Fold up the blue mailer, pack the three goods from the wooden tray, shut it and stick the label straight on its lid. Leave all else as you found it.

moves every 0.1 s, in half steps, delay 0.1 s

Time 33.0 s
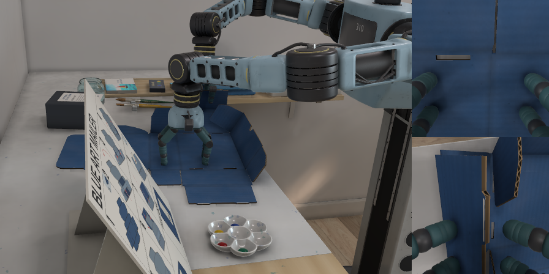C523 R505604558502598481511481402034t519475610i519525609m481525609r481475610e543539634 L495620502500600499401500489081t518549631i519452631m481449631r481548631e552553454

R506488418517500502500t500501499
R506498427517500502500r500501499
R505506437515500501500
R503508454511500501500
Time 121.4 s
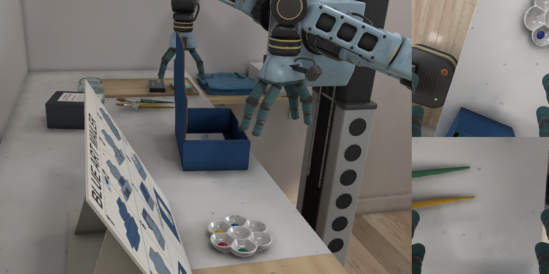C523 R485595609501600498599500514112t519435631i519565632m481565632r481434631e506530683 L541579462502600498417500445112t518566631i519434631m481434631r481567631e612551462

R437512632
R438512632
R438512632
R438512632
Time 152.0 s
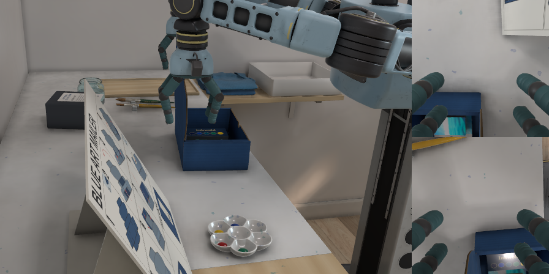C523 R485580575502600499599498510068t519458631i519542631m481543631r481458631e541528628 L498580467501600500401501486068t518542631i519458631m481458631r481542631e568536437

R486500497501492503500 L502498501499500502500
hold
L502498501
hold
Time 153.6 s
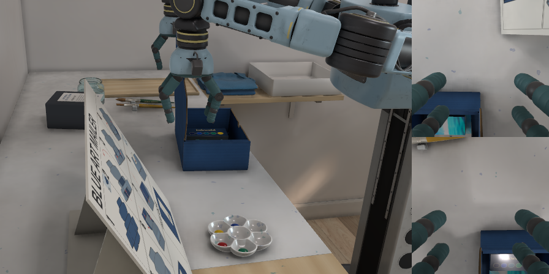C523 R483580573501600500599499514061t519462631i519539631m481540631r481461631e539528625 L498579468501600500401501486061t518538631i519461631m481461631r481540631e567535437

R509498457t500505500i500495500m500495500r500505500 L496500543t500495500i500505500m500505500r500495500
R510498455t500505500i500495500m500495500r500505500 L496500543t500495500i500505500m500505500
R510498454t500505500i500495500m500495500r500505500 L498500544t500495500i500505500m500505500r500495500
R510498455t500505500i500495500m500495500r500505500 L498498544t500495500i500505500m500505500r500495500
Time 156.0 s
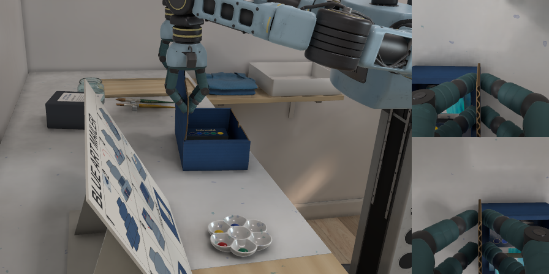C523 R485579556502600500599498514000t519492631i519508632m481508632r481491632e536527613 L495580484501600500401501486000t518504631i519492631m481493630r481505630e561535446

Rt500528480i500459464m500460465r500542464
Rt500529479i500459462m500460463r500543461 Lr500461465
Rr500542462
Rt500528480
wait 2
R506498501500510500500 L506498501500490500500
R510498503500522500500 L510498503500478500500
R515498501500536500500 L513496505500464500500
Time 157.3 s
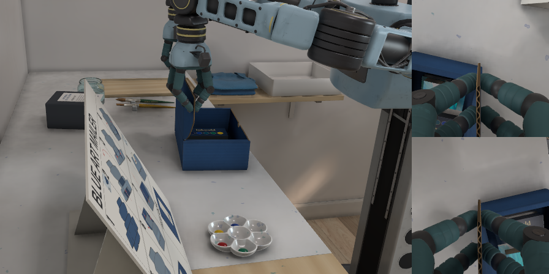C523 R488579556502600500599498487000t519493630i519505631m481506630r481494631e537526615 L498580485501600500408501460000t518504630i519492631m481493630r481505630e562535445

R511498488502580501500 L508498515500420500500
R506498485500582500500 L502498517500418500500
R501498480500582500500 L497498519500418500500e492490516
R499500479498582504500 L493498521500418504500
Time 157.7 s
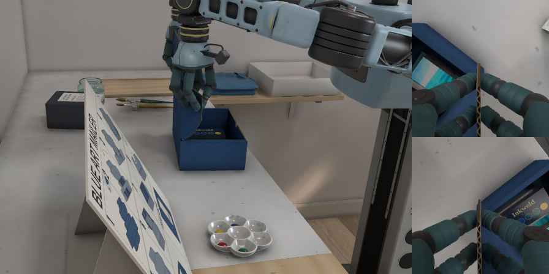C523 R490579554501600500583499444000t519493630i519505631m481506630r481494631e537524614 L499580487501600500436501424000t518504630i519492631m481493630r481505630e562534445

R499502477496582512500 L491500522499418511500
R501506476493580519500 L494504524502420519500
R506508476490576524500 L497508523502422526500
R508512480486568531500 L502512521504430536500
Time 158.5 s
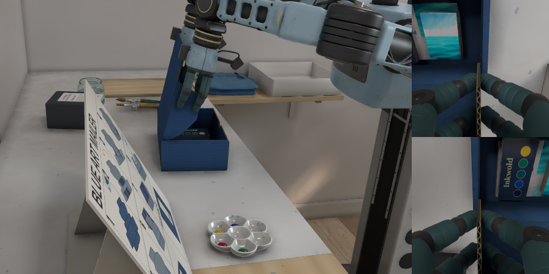C523 R490584547469595497510500400000t519493630i519505630m481506630r481494631e541517617 L497584494470595495517500402000t518504630i519493631m481493630r481505630e566533439

R522530491490502537500e467664555 L515526506499494540500
R511524501492502534500e471708548 L512524508498500535500e513530480
R500524509492504534500e488690532 L511524510497502532500t500470478i500543461m500540465r500460464e507576479
R502530510493504539500e509666518 L513530509495502536500e508630480
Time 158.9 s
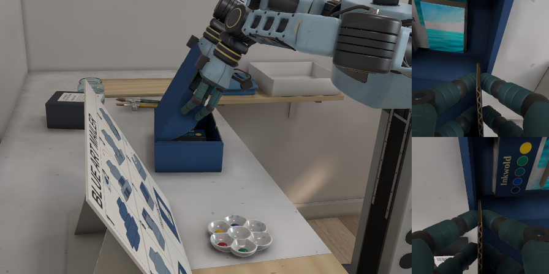C523 R493588546449586492508496400000t519493630i519505630m481505630r481493631e537545625 L499588495448585493522505402000t518504630i519492631m481495630r481507631e569538434

R509532505495502540500e520640513 L514532503493500539500e515646483
R512528504495502536500e523608507 L513528497493500535500e521620490
R510520503496502525500e520572506 L510520498496500525500e520582497
Re512538502 L505512498497500514500e512546499
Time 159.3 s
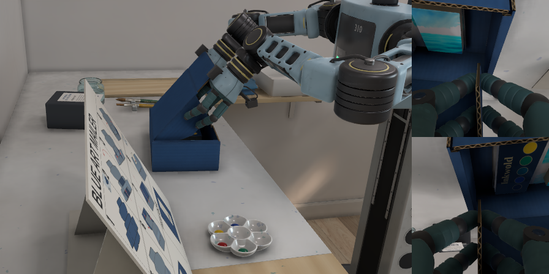C523 R493593546432573490508493401000t519493630i519505630m481505630r481493631e540564627 L500593495432573491520506402000t518504630i519493631m481495630r481506630e572559432

R503506504501500507500 L503506499
R501502503
hold
hold
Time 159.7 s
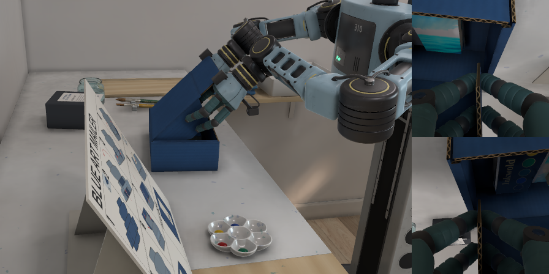C523 R494594547429570490508494401000t519493630i519505630m481505630r481493631e540566627 L501594495429570490520506402000t518504630i519493631m481494630r481506630e573561432

hold
L501500498497502501500t500473481i500540466m500537468r500463469
L502498496496504500500t500487493i500521488m500520489r500481489
L502498496493506501500t500501500i500499500m500499500r500501500
L502500496491508500500t500502500i500497500m500498500r500503500
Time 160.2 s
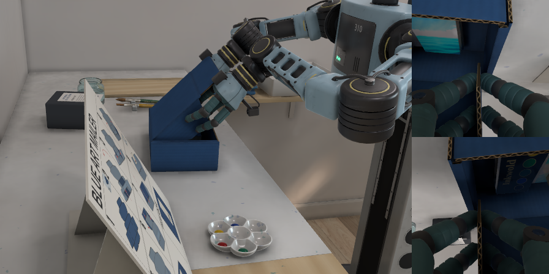C523 R494594547429570490508494401000t519493630i519505630m481505630r481494631e540566627 L501594495429570490518504402000t518505631i519492631m481493631r481507630e573561432

L504500497491508500500t500504500i500495500m500496500r500504500
L505498498492508498500t500513500i500487500m500488500r500513500
L516488499t500528499i500476500m500474499r500524500
L529476504t500539498i500468500m500467500r500533501
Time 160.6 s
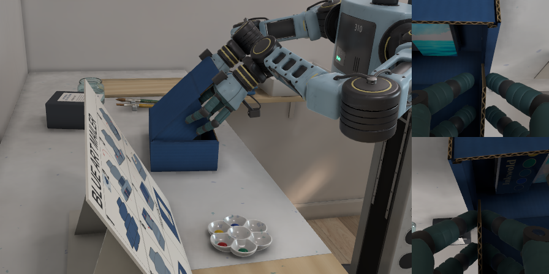C523 R494594547429570490508494401000t519493630i519505630m481505630r481493631e540566627 L501594494429570490513499401016t518515631i519483631m481485631r481515631e574560432

L546464508502500501500t500537499i500463500m500463500r500538500
L555458506t500530501i500464500m500464500r500537500
L556456491501498498500t500517501i500475499r500525499
Rm500460463r500541463 L552462468500498496500t500510500
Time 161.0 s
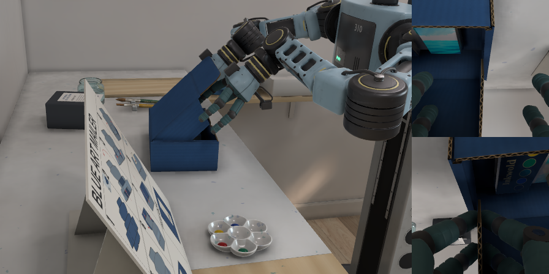C523 R494594547429570490508494401000t519493630i519505630m481505630r481493631e540566627 L508588495429570491513500401102t518560632i519442633m481443632r481558633e575559430

L544474437498500490500
L533484409498504486500
L515486397494510481500
L497480402490518477500
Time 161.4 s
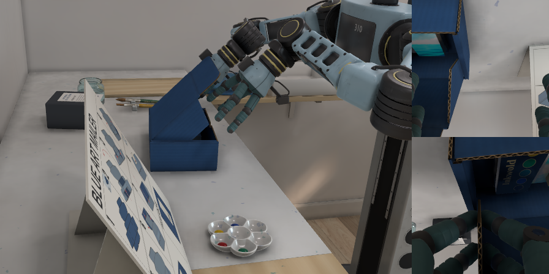C523 R494594547429570490508494401000t519493630i519505630m481505630r481493631e540566627 L515584482434575491511498401112t518567631i519434631m481434631r481565631e589554421

L464464425482534470500e519466490
L438452450475548465500
L419442469473556461500
L415440481471560460500
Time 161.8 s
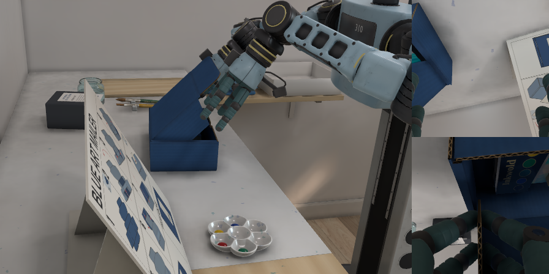C523 R494594547429570490508494400000t519493630i519505630m481505630r481493631e540566627 L509578472446584495489487401112t518567631i519434631m481434631r481565631e591550420

L418444498470564462500
L423454519471566465500
L428468557474568473500
L433480591477570479500
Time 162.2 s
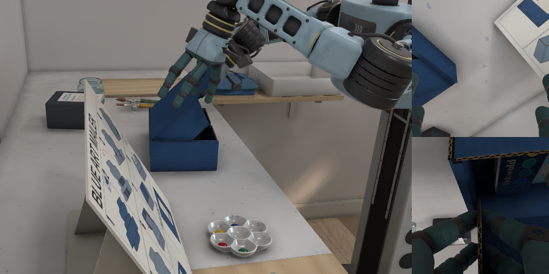C523 R494594547429570490508494400000t519493630i519505630m481505630r481493631e540566627 L495570471466594497450479416112t518567631i519434631m481434631r481565631e575545429

L438490616479570485500
L440494629481572485500
L444498635481572488500
L445500633483570489500
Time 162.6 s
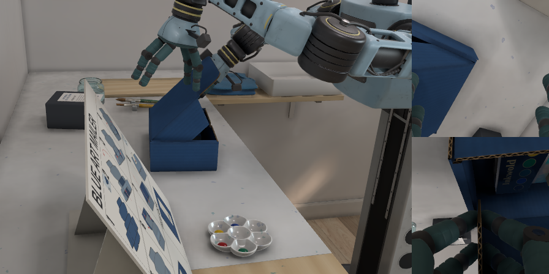C523 R494594547429570490508494400000t519493630i519505630m481505630r481493631e540566627 L482568493477597499415480452112t518567631i519434631m481434631r481565631e556538454

L452512624483564489500
L460524608487554491500
L476546578491536495500
L490560546
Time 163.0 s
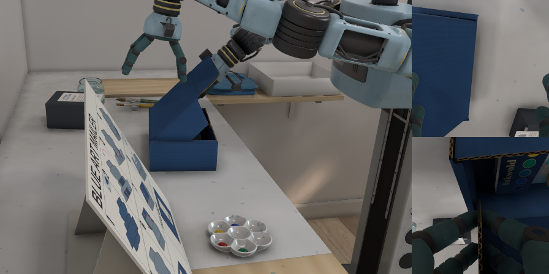C523 R493594547429570490508494401000t519493630i519505630m481505630r481493631e540566627 L476570511484599499403484482112t518567631i519434631m481434631r481565631e550536473

L498560521
L502548510
L504528505499500502500
L504514502
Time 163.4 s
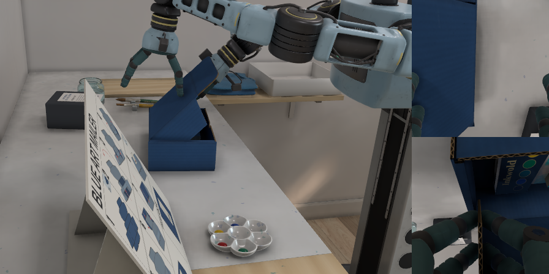C523 R493594547429570490508494400000t519493630i519505630m481505630r481493631e540566627 L474580515484599498402484487112t518567631i519435632m481434631r481565631e549540479

hold
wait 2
L503502499m500499499
Rt500515491i500476484m500476484r500524485
R502496501504496502500t500500499i500500499m500499500r500499500
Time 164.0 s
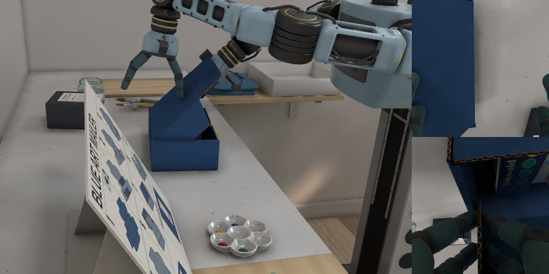C523 R493594547429570490508494401000t519493630i519505630m481505630r481493631e541566628 L475580515484599498402484487112t518567631i519435631m481435631r481565631e549540479

R502496501506494501500t500498500i500502500m500502500r500498500 Li500498499
R503498504508492502500t500497500i500504500m500504500r500496500 Lm500498500
R501498503508492502500t500490500i500512500m500511499r500489499
R504498502508492502500t500475500i500524500m500525499r500476499
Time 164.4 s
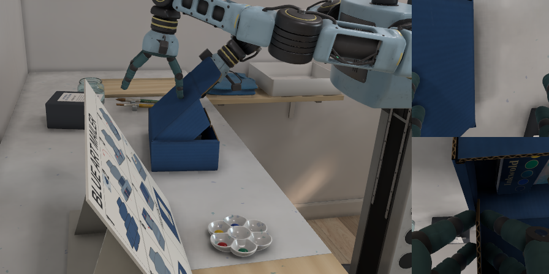C523 R493594547429569490512497401004t519489630i519509631m481509630r481490631e541566628 L475580515484599498402484487112t518567631i519434631m481434631r481565631e549540479

R510492503506494501500t500474500i500523500m500523500r500478500 Li500499500
R523482503t500486500m500515500r500486500 Li500501500m500499499
R537470506t500498501i500507500m500506501 Li500501500
R551462506500502500500
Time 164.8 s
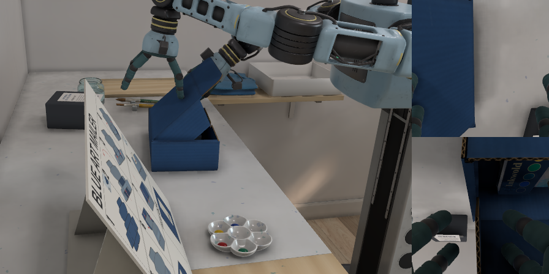C523 R495592548429569489515500401051t519465630i519532631m481531630r481468631e541565629 L474581515484599498402484487112t518567631i519434631m481434631r481565631e549540479

R553458516501502498500
R550460530500502496500
R534468556502500492500
R517480585504498488500
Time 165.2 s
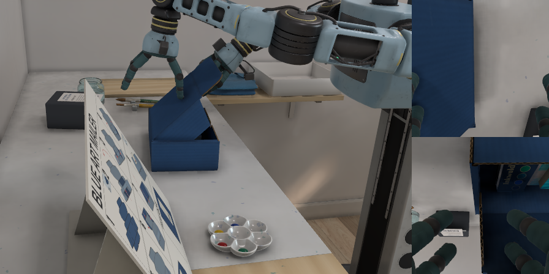C523 R504585551430570490515500401049t519467631i519533631m481533631r481467631e542563633 L475581515484599498402483487112t518567631i519434631m481434631r481565631e549540479

R507488600506498483500e555470589 L503504499
R509488597508498472500 L504512500
R524482567508500459500 L504526500
R544472523508504441500 L504538497
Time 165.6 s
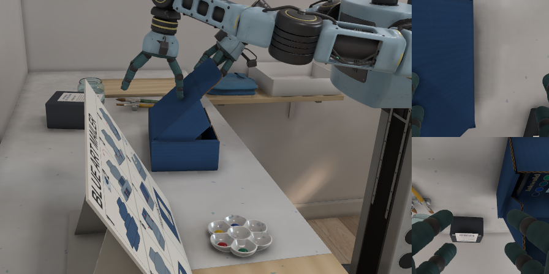C523 R505583566436576491516501401049t519467631i519533631m481533631r481467631e549559644 L475581516484599498402483487112t518567631i519434631m481434631r481565631e549540478

R559466481508506428500 L505548496
R566464455509506421500e438456420 L505552496499502502500
R566464433510504424500e438436412 L504550497m500500501
R563464413510502433500 L504540497m500501501
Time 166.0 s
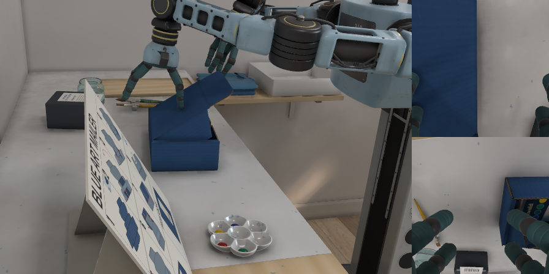C523 R516579565474596496513500401049t519467631i519533631m481533631r481467631e542551635 L475589515484599498402484487112t518567631i519434631m481432630r481565631e549545476

R557466394509500439500 L501520498503502504500
R545470382507500443500e462414381 L491492495505502507500m500505502e499506493
R533474375507500447500e477400383 L475472492511502514500e501494489
R518474379504502457500e491402383 L456462489516504522500m500505502
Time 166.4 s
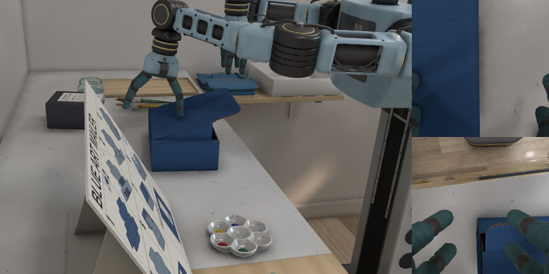C523 R525574550506600501514500401049t519467631i519533631m481533631r481467631e535544620 L474592515483598499402483488112t518567631i519434631m481431630r481565631e549546475

R510476393501502467500e501428390 L438474486523508530500m500503501
R504482419500502478500e507448413 L421500484529510535500m500500499
R500490448e507468443 L418528485533512537500m500499499
R499494475498500495500e504484471 L429548486534514538500
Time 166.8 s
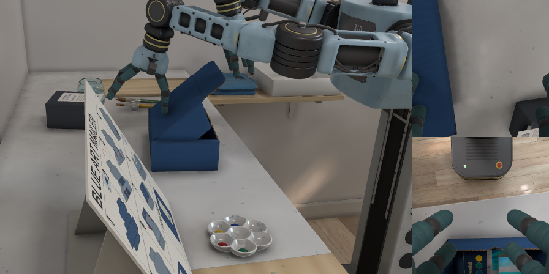C523 R527570530529595505513501401049t519467631i519533631m481533631r481467631e534528599 L462589513467593514406468489112t518567631i519434631m481435631r481566631e549548472

L452556489528512533500m500499500
L477552493519508524500
L493540496511504514500
hold
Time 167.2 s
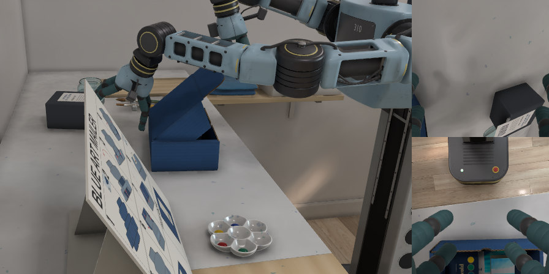C523 R527569528531595504513500401049t519467631i519533631m481533631r481467631e535527598 L454597512454583530411455489112t518567631i519434631m481434631r481566631e551556467

R502500501
hold
hold
hold
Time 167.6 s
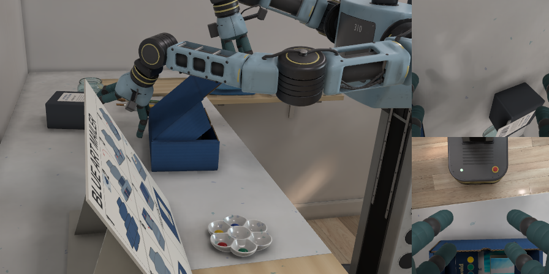C523 R527569528531595504513500401049t519467631i519533631m481533631r481467631e535527598 L453599512452582531412453489112t518567631i519434631m481434631r481566631e551557466

R493494501501500498500 L511498501
R481490502501498494500e504494484 L515498501
R474486502502496492500 L513498500500498500500
R472488501502496492500 L509500500
R477494501 L512500499
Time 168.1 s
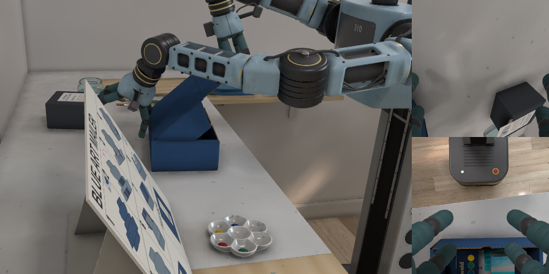C523 R524568528534594505514500401049t519467631i519533631m481533631r481467631e535527596 L455599512452582531412453488112t518567631i519434631m481434631r481566631e552557464

R481506502 L516498499500498500500
R486514502500500500500 L515498501
R487518500
R489522499
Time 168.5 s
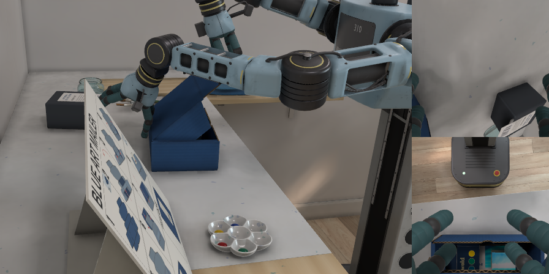C523 R520569528536593506515500401049t519467631i519533631m481533631r481467631e535528593 L457599512452582531413453487112t518567631i519434631m481435632r481566631e553558462

R494526499499500502500 Lm500498499
R497538501499500506500 Li500499500
R497550501497500510500m500501500 L502500501500500500500m500494498
R496562500497500514500m500502500 Li500494499m500491497
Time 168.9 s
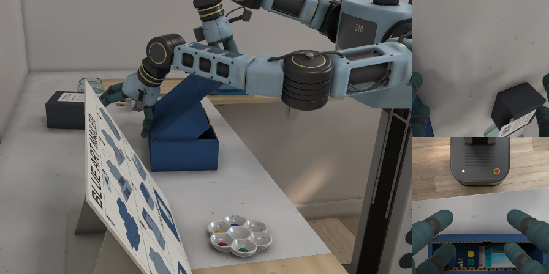C523 R520572528535594505515500401049t519467631i519533631m481532631r481466631e535529593 L457599512451582531413453487112t518567631i519438632m481440633r481566631e553558462

R494572499497500519500r500501501 Li500491497m500488496
R491576500496500525500 Li500489496m500486495
R491574500495500527500m500503500 Li500491496m500486494
R489572499494500529500r500502500 Lm500487494
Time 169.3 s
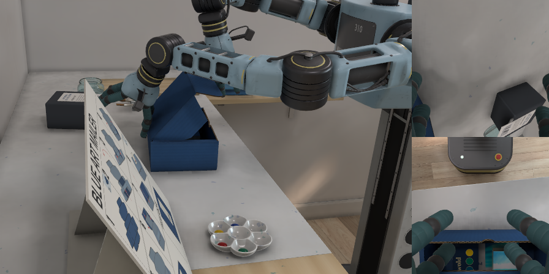C523 R519583528524597504515500401049t519467631i519533631m481532631r481466631e534531597 L457599512451582531413453487112t518567631i519436632m481439633r481566631e553558462

R486570497495500531500 Li500494497m500487494
R478564495494500533500
R472554497495500531500 Lm500489495
R477540497494500524500 Li500499499m500489495
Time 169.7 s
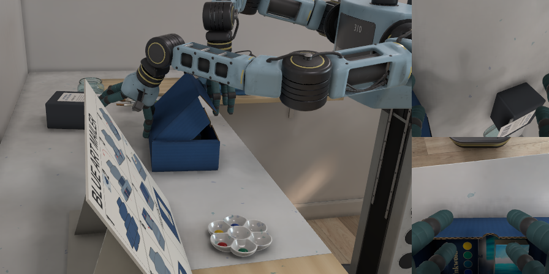C523 R515595528506600501515501401049t519467631i519533631m481534631r481467631e533533600 L457599512451582531413453487112t518567631i519431630m481435631r481566631e553558462

R485528499495500518500 L504498502
R494522499497500514500m500499500 L502484505i500501500
R500522500498500512500 L503464511499500497500i500503501
R504520502498500512500r500499500 L510436516499500493500i500503502
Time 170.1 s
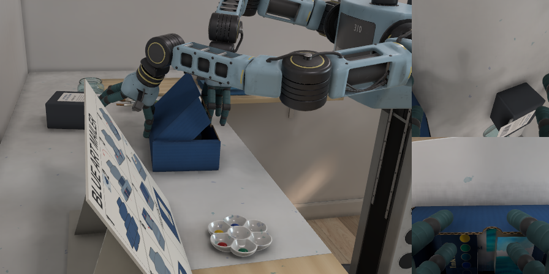C523 R512601527493600499515500401049t519467631i519533631m481535631r481468631e533534601 L456599512451582530413453487112t518567631i519430629m481432631r481566631e553557462

R505518503497500510500m500499500 L521412520497498487500m500493497
R504512502m500498500 L542398519494498481500i500502501m500499499
L562396519490496475500m500506503
R502504501500500500500 L583414518485494468500m500508504
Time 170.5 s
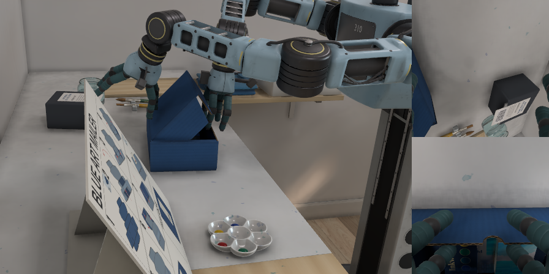C523 R512605527487599498515500401049t519467631i519533631m481534631r481467631e533534602 L461584515457586528410460487112t518567631i519434631m481426627r481566631e551548464

L593442516481492463500m500507503
L574486513481492468500
R504500502500500500500 L545524510485496477500
R502502501500500504500 L518550505490498484500
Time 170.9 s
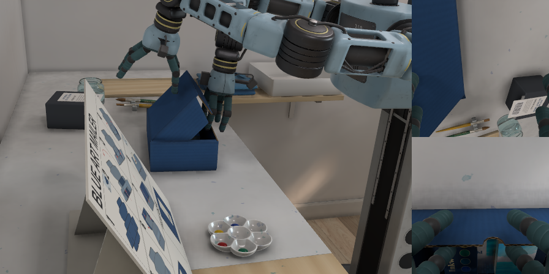C523 R512605527486599498515500401049t519467631i519533631m481533631r481467631e533534602 L473575517471594519405474486112t518567631i519434631m481433631r481566631e551542465

R502504501498500508500 L506560501492498489500
R500502500499500511500m500499500e497516505 L504568502493498492500i500494498
R504500497499500511500e494544508 L502568501i500491498
R507500490499496511500e492608512 L502554501496498498500i500491497e499522502
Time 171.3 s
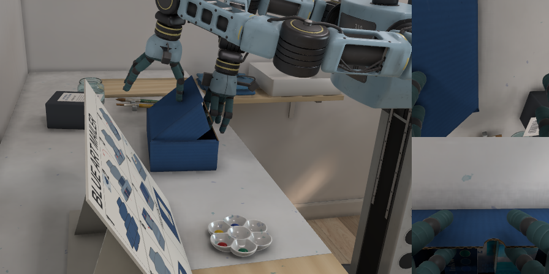C523 R512606527481598497515500401049t519467631i519533631m481533631r481467631e533537603 L476584517480597513403482486112t518567631i519438632m481434631r481566631e550545470

R504500497497500510500e499652515 L500540500497500501500i500494498e498520504
R498500504r500501499e505632512 L502524501497500501500
R495500509500504504500e507578504 L502512501i500501500
Rm500502500
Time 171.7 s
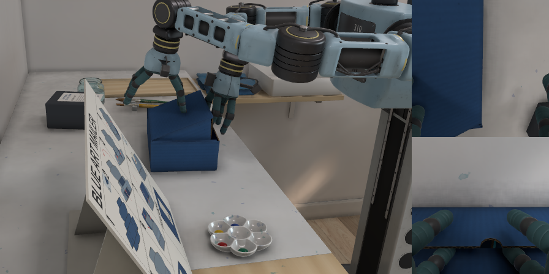C523 R512606526478597496516499401049t519467631i519533631m481531631r481467631e532554605 L475590518482598511402484486112t518567631i519429629m481434631r481566631e550547470

Li500503501
Li500503501
Rr500498500 Li500504502
Rt500501499i500499500m500499500r500500501 Li500505502
R500494500499500502500t500512500i500488500m500488500r500511501
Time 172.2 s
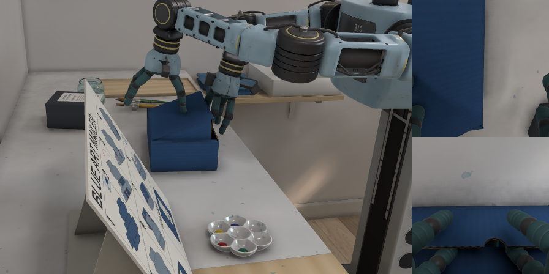C523 R512606527476597496515500401049t519467631i519533631m481534631r481468630e533558605 L476590518482598511402484486112t518567631i519430629m481434631r481566631e550547471

R500486500498500504500t500512500 Li500506503
R500478500499500506500t500505500i500494500m500488500r500505500 Li500507503
R503472499499500506500t500504500i500496500m500494500r500506500
R512468502499502506500t500503499i500497499m500497499r500505499 Li500506502
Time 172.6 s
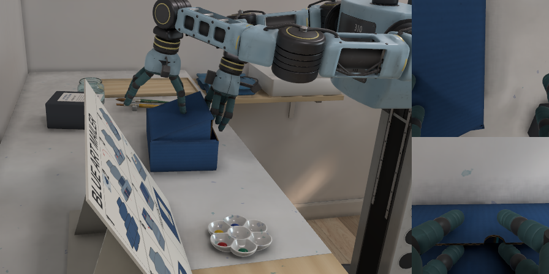C523 R512604527475597496515500401029t519477631i519523631m481525631r481476632e533557605 L476590518482598511402484486112t518567631i519432630m481434631r481566631e550547471

R528468503499500506500t500509497i500487496m500489496r500514495e504522497
R526458520t500514495i500479492m500480492r500522491e506530510 L503508499495500502500
R514442543t500498501i500501501m500500501r500498501 L506516501488498498500
R492432563505490503500i500508503 L512524504482496495500
